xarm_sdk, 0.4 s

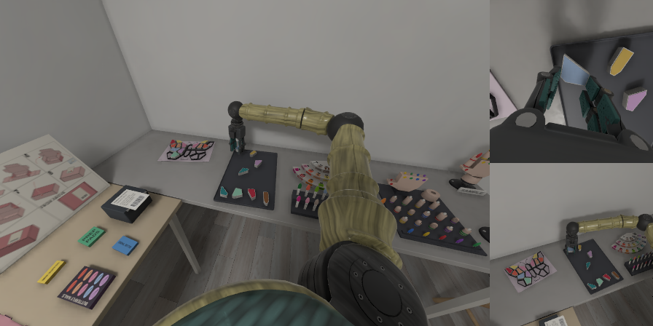R 773 -520 855, 1 0 -100, -96 -29 -1, 45. Base. Head -39 39. Camera 117 -55 1389, 61 -49 -62, -62 -78 0
arm.set_servo_cartesian([772.8, -520.1, 855.4, -179.4, 0.1, -73.0])
arm.set_gripper_position(339)
base.move(0.0, 0.0, 0.0)
head.move(-38.5, 38.6)

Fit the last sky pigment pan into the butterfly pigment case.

arm.set_servo_cartesian([823.3, -465.8, 870.6, -179.7, 0.1, -58.5])
arm.set_gripper_position(277)
base.move(-0.1, 0.0, 0.0)
head.move(-38.4, 38.6)
